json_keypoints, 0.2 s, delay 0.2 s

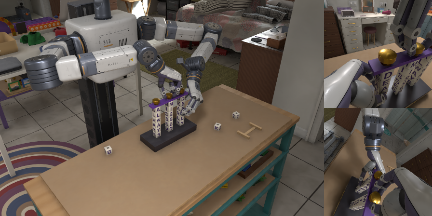R 478 -2 1013, 0 0 -100, 24 97 0, 20, tips 14 27 124, 24 62 125, 6 62 125, -9 40 60, -21 40 55. L 481 66 907, -13 -63 -77, -98 21 0, 19, tips 15 -30 125, 25 -65 125, 6 -63 125, -10 -43 56, -22 -42 51. Base. Camera 1189 -668 1564, -63 56 -53, 67 74 -1
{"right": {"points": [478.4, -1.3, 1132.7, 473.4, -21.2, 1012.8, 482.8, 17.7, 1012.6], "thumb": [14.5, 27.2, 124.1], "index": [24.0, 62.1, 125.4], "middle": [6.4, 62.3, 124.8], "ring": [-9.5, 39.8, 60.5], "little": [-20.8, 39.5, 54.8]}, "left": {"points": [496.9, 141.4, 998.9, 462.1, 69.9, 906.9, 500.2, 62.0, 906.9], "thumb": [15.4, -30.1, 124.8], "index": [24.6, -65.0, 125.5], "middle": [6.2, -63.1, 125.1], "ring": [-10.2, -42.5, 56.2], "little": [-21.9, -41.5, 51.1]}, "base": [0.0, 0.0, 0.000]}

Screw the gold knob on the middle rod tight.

{"right": {"points": [478.7, -2.1, 1133.2, 467.5, -19.7, 1013.1, 489.1, 16.2, 1013.2], "thumb": [14.5, 25.1, 124.0], "index": [24.1, 64.8, 125.4], "middle": [6.2, 64.5, 124.8], "ring": [-9.4, 39.8, 61.0], "little": [-20.6, 39.4, 54.0]}, "left": {"points": [496.6, 141.6, 998.9, 469.3, 68.5, 907.0, 492.9, 63.6, 907.1], "thumb": [18.1, -52.2, 117.6], "index": [22.1, -53.4, 121.7], "middle": [5.5, -52.3, 120.7], "ring": [-10.3, -42.8, 56.1], "little": [-21.4, -41.5, 51.5]}, "base": [0.0, -0.2, 0.000]}
